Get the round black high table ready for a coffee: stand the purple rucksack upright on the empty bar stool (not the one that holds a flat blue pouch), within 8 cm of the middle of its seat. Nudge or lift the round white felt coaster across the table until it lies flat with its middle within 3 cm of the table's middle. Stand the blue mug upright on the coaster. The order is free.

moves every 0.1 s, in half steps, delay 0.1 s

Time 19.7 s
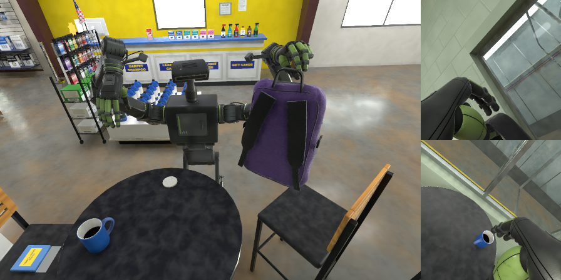C535 R424584414501600500498500400096t515488623i521606624m504606625r487607622l472604602e381588472 L575548409524545414487589543014t515468624i524439626m506438625r490460566l479461560e594614480

L623492549504452499500
L621492549504454501500
L617494546504454501500
L612500543504456501500
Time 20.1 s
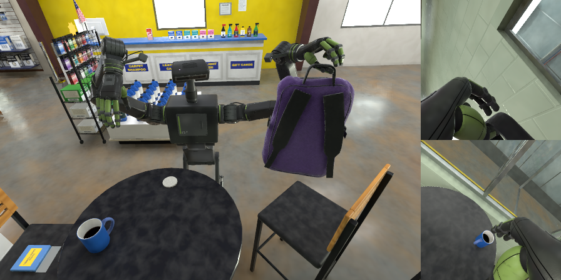C535 R424584414501600500498500400096t515488623i521606624m504606625r487607622l472604602e381589472 L604549419552545427473589536014t515468624i524439626m506438625r490460566l479461560e597616486

L602512541504460501500t501487497
L591524537504464503500e515516526
L578538530504468503500
L567548530504472503500t501488498
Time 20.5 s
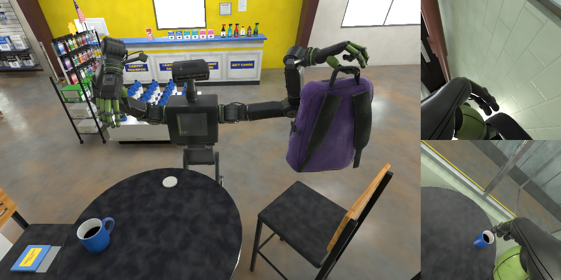C535 R424584414501600500498500400096t515488623i521606624m504606625r487607622l472604602e381589472 L626556426569546444464589528012t515466624i524439626m506438625r490460566l479461560e602622492

L554564523504476503500t501489498
L543574521503480505500t501489498
L531588517503486505500t501490497
L520598512503490505500
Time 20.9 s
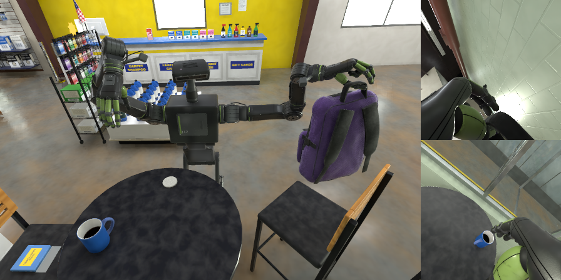C535 R424584414501600501498501400096t515488623i521606624m504606625r487607622l472604602e381589472 L639577430577547456459589523013t515466624i524439626m506438625r490460566l479461560e606633502

L508612510503492507500t501491497
L500622508505496507500t501491498
L495626505505498507500
Re505500497 L493622505e496526558
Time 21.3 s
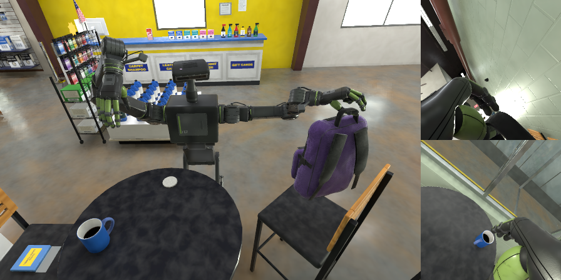C535 R424584414501600500498501400096t515488623i521606624m504606625r487607622l472604602e381589472 L640602431578548459458588523014t515468624i524439626m506438625r490460566l479461560e607641519

L493614505502500509500e495522546
L493602505e494514538
L491588504503500507500e495506525
L493576507
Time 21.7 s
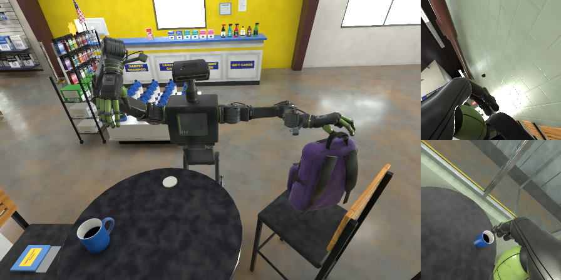C535 R424584414501600501498501400096t515488623i521606624m504606625r487607622l472604602e381589472 L639628430576550459456587524015t515468625i524439626m506438625r490460566l479461560e606645529

L493562505
L493552505503498507500
L493538505
L495526505
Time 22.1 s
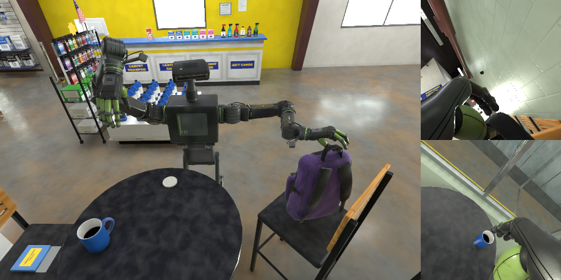C535 R424584414501600500498500400096t515488623i521606624m504606625r487607622l472604602e381589472 L638642430576551460455586524015t515468625i524439626m506438625r490460566l479461560e606645531

L495514505
L495504505t501488497
hold
hold
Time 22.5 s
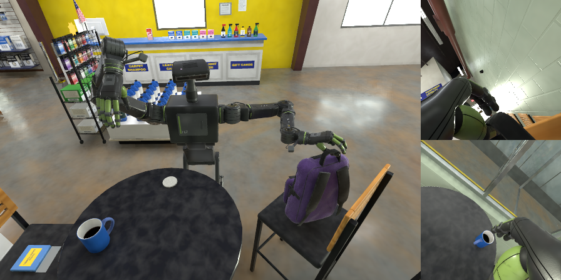C535 R424584414501600500498500400096t515488623i521606624m504606625r487607622l472604602e381589472 L638645430576551460455586524014t515468624i524439626m506438625r490460566l479461560e606645532

Lt500488497
hold
hold
hold
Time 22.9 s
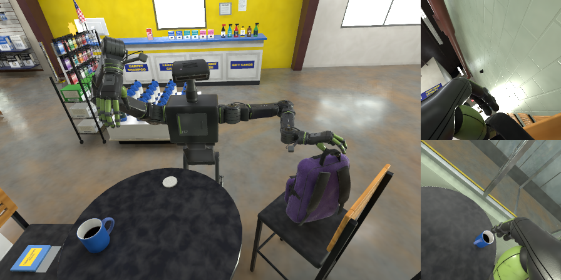C535 R424584414501600500498500400096t515488623i521606624m504606625r487607622l472604602e381589472 L638645430576551460455586524014t515467624i524439626m506438625r490460566l479461560e606645532

Lt501489497
hold
hold
hold
